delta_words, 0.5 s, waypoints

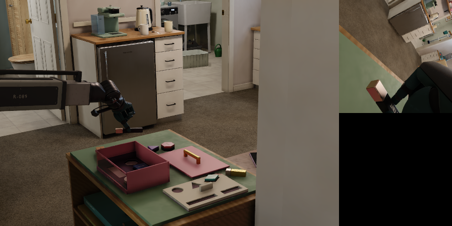R -183 633 1808, 40 91 10, -15 -5 99, 0, tips 15 36 121, 16 63 122, 7 32 77, -8 29 70, -17 31 61. Base. Camera 1554, -1 30 95, 100 3 0

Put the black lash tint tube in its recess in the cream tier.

R right 78 down 1 near 127 ccw 7 open 1t501511496i502490498m500499493r500499494l501501495 B500500500
